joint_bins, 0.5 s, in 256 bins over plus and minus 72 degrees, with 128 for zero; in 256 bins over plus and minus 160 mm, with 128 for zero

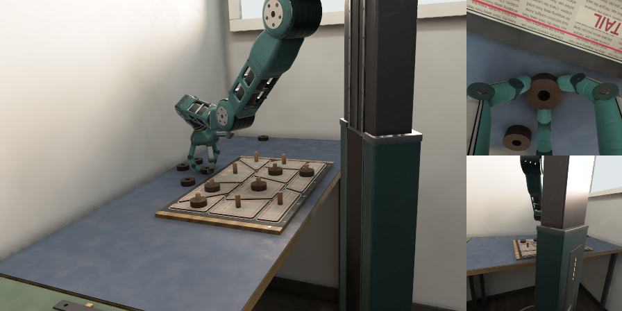R joints 58 37 59 -39 -85 -106, 299 -477 837, 0 0 -100, 67 74 0, 39, tips 0 -27 152, 24 14 152, -25 14 152. Torso joints 689. Base. Camera 287 990 1287, -6 -96 -27, -100 8 -6

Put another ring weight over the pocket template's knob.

131 129 144 128 113 119 42 128 128 128 128 128 128 127 127 128 128 128 128 128
